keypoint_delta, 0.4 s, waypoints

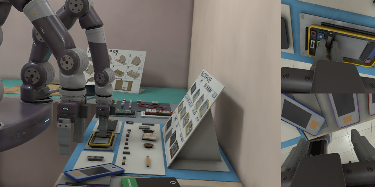R -168 333 964, 0 100 0, -18 0 -98, 94. L -124 432 1402, 0 100 7, -2 7 -100, 13. Base. Camera 455, 1 19 98, 100 -5 0

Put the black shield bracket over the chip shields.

R500500500500500500500500500 L500500500499499496499499505 B500500500
